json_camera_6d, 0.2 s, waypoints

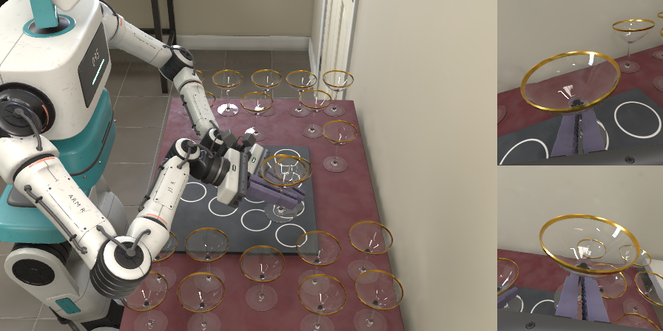R 92 78 1202, 88 37 29, -3 65 -76, 7. L 130 79 1418, 85 52 12, -28 63 -73, 7. Base. Camera 1041, 0 -76 -65
{"right": {"position": [0.092, 0.078, 1.202], "rotation": [0.472, -0.661, -0.584, -0.028, 0.650, -0.759], "gripper": 0.007}, "left": {"position": [0.130, 0.079, 1.418], "rotation": [0.453, -0.581, -0.676, -0.278, 0.628, -0.727], "gripper": 0.007}, "base": [0.000, 0.000, 0.000]}

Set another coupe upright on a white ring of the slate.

{"right": {"position": [0.091, 0.078, 1.201], "rotation": [0.471, -0.661, -0.584, -0.028, 0.650, -0.759], "gripper": 0.000}, "left": {"position": [0.130, 0.085, 1.422], "rotation": [0.453, -0.581, -0.676, -0.279, 0.628, -0.727], "gripper": 0.000}, "base": [0.000, 0.000, 0.000]}
